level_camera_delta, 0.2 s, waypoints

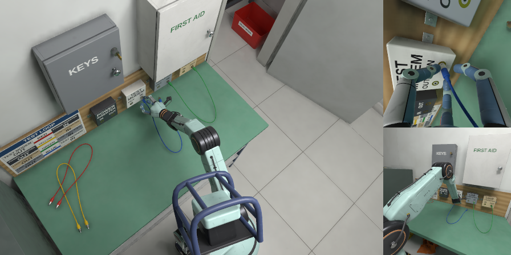R -55 1547 929, -66 36 66, 9 91 -41, 31, tips 0 -23 147, 20 12 147, -20 12 147. Base. Camera 1677, 12 89 45, 99 -13 0

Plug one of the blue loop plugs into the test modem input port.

R499501499500500500490t500506500i496497500m505497500 B500500500
